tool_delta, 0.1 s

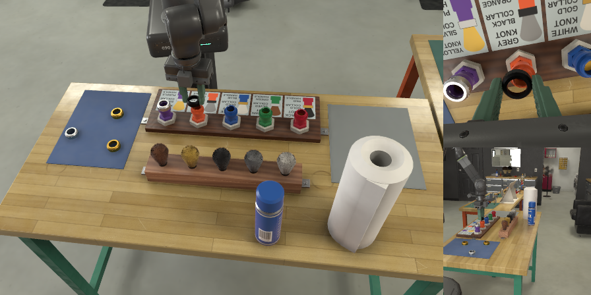R -119 694 748, 0 100 0, 97 0 -23, 35. Camera 1566, -5 77 64, 100 6 0

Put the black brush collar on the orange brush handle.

R499509501500500498492
